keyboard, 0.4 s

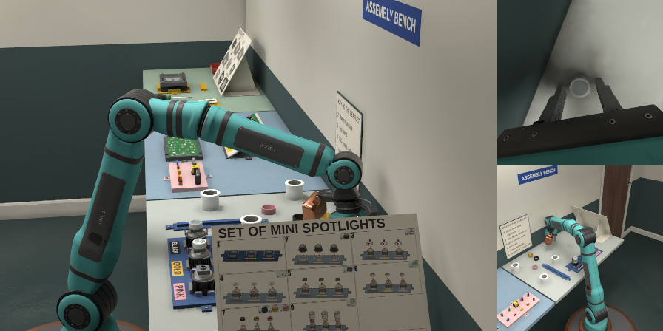R 256 838 1721, 10 99 -9, -67 0 -75, 50. Base. Camera 858, 0 33 95, 100 1 0

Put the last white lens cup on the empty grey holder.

> d1 f2
